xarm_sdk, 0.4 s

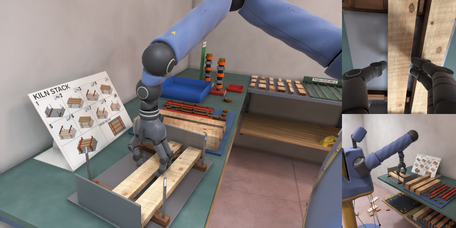R 630 137 909, -2 -1 -100, -99 -16 2, 60, tips 0 -42 176, 15 41 178, -15 40 178. Base. Camera 193 617 1372, 55 -74 -39, -79 -61 5
arm.set_servo_cartesian([630.0, 137.3, 909.5, 178.8, -0.2, -81.0])
arm.set_gripper_position(333)
arm.move_thumb(0.0, -41.7, 176.2)
arm.move_index(15.2, 40.5, 178.2)
arm.move_middle(-15.2, 40.3, 178.3)
base.move(0.0, 0.0, 0.0)

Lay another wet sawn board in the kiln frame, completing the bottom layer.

arm.set_servo_cartesian([641.5, 107.5, 942.4, 179.2, -0.2, -87.3])
arm.set_gripper_position(348)
arm.move_thumb(0.0, -42.7, 176.2)
arm.move_index(15.2, 42.9, 178.2)
arm.move_middle(-15.2, 42.4, 177.5)
